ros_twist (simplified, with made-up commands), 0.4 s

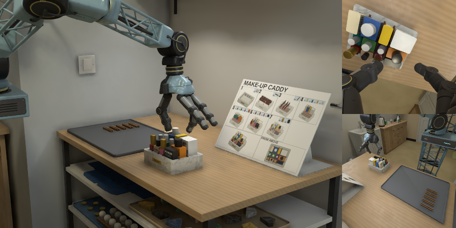R 610 -386 155, 3 -9 -100, 42 -90 9, 63, tips 0 -44 176, 30 122 159, 0 42 178, -30 123 158. Camera -156 -1680 544, 48 85 -22, 87 -50 -1

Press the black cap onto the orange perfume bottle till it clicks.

twist: {linear: {x: 0.000, y: 0.000, z: 0.153}, angular: {x: 0.00, y: 0.00, z: 0.00}}
gripper: {position: 0.067}
thumb: {thumb_x: 0.000, thumb_y: 0.000, thumb_z: 0.000}
index: {index_x: 0.000, index_y: 0.000, index_z: 0.000}
middle: {middle_x: 0.000, middle_y: 0.000, middle_z: 0.000}
ring: {ring_x: 0.000, ring_y: 0.003, ring_z: -0.001}
